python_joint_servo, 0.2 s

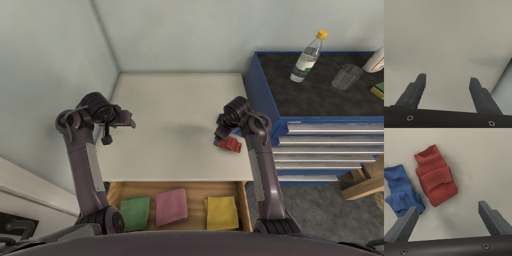R joints 12 -5 -2 93 -39 -94 -9, 533 -130 900, 20 4 -98, -76 64 -13, 91. L joints 16 -3 22 97 -68 -91 46, 551 272 941, 37 0 -93, 0 100 0, 66. Torso joints 818. Base. Head 0 54. Camera 127 1 1519, 58 0 -81, 0 -100 0
right.servo_j([0.215, -0.088, -0.036, 1.620, -0.677, -1.644, -0.162])
right.gripper.move(0.091)
left.servo_j([0.282, -0.055, 0.388, 1.687, -1.188, -1.585, 0.797])
left.gripper.move(0.066)
torso.move(0.818)
base.move(0.000, 0.000, 0.000)
head.move(0.000, 0.950)

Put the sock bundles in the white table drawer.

right.servo_j([0.335, -0.084, 0.008, 1.472, -0.703, -1.641, -0.254])
right.gripper.move(0.096)
left.servo_j([0.280, -0.059, 0.392, 1.692, -1.191, -1.588, 0.795])
